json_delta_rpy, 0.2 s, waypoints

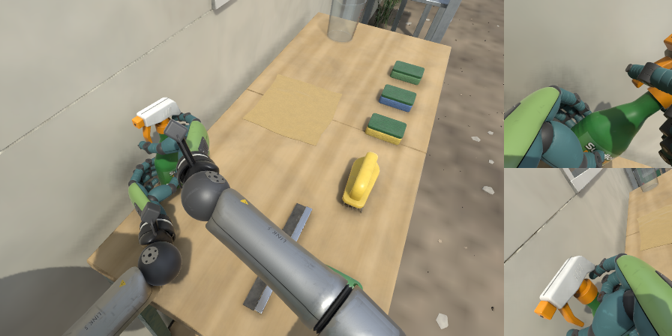R 590 318 166, 5 94 -33, 100 -5 -1, 52, tips 15 3 124, 16 97 124, 6 43 74, -10 40 66, -22 40 59. L 581 321 64, 99 12 -10, 12 -99 0, 44, tips 14 -17 124, 21 -76 125, 4 -77 125, -13 -76 122, -28 -73 109. Camera 262 -35 600, 59 27 -76, 46 -89 4

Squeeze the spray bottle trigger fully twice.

{"right": {"position": {"x": -1.2, "y": -35.4, "z": 2.3}, "rotation": {"roll": -0.1, "pitch": -0.1, "yaw": 0.1}, "grip": 0.53, "thumb": {"thumb_x": 0.2, "thumb_y": 0.6, "thumb_z": -0.1}, "index": {"index_x": -0.1, "index_y": -2.7, "index_z": 0.5}, "middle": {"middle_x": 0.0, "middle_y": 0.0, "middle_z": -0.3}, "ring": {"ring_x": 0.0, "ring_y": 0.1, "ring_z": -0.3}, "little": {"little_x": 1.0, "little_y": -1.0, "little_z": 0.9}}, "left": {"position": {"x": 0.0, "y": 0.2, "z": 0.0}, "rotation": {"roll": 0.1, "pitch": 0.0, "yaw": 0.0}, "grip": 0.30, "thumb": {"thumb_x": 0.4, "thumb_y": -25.2, "thumb_z": -6.0}, "index": {"index_x": -0.9, "index_y": 13.5, "index_z": -3.1}, "middle": {"middle_x": 0.6, "middle_y": 7.3, "middle_z": -2.1}, "ring": {"ring_x": 0.3, "ring_y": 2.8, "ring_z": -1.1}, "little": {"little_x": 0.0, "little_y": 0.2, "little_z": 0.0}}}
